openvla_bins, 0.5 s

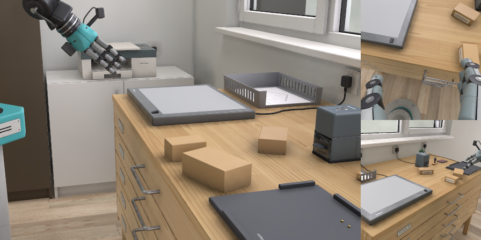R -191 -149 1242, 62 62 48, 50 17 -85, 106, tips 0 -64 122, 19 62 123, 0 62 123, -19 62 123. Camera 402, 0 -96 -27

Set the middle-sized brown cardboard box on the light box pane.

157 131 126 129 137 128 255 128 128 128 128 128 128 128 128 128 128 128 128
